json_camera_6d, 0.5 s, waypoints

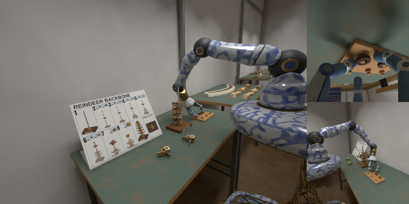R 318 95 1013, 58 79 20, 59 -58 56, 43, tips 0 -12 147, 36 20 146, -31 18 146. Base. Camera 1168, -8 -96 -26
{"arm": {"position": [0.318, 0.095, 1.013], "rotation": [-0.558, 0.209, 0.803, 0.590, -0.580, 0.561], "gripper": 0.043, "thumb": [0.000, -0.012, 0.147], "index": [0.036, 0.020, 0.146], "middle": [-0.031, 0.018, 0.146]}, "base": [0.000, 0.000, 0.000]}

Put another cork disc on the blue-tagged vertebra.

{"arm": {"position": [0.317, 0.094, 1.013], "rotation": [-0.559, 0.209, 0.803, 0.590, -0.580, 0.561], "gripper": 0.038, "thumb": [0.000, -0.012, 0.147], "index": [0.028, 0.016, 0.147], "middle": [-0.031, 0.018, 0.146]}, "base": [0.000, 0.000, 0.000]}
